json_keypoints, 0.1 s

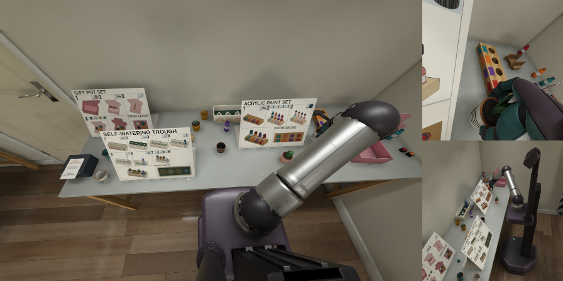R 471 -542 901, 0 0 -100, 64 -77 0, 46, tips 15 15 124, 24 76 125, 6 76 125, -10 43 56, -22 42 51. Base. Camera 12 146 1589, 54 -3 -84, -6 -100 0
{"arm": {"points": [470.7, -541.5, 1021.5, 449.4, -516.2, 901.5, 491.8, -567.0, 901.5], "thumb": [15.1, 15.2, 124.3], "index": [24.1, 76.4, 125.0], "middle": [5.8, 76.4, 124.9], "ring": [-10.0, 43.2, 55.7], "little": [-21.8, 41.6, 50.6]}, "base": [0.0, 0.0, 0.000]}

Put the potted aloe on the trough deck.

{"arm": {"points": [474.5, -531.6, 1087.4, 457.5, -512.0, 967.5, 490.9, -551.4, 967.4], "thumb": [16.2, 37.1, 120.2], "index": [22.8, 64.9, 123.1], "middle": [5.8, 65.8, 122.0], "ring": [-10.1, 43.7, 55.4], "little": [-21.4, 41.6, 50.6]}, "base": [-0.1, 0.2, 0.000]}
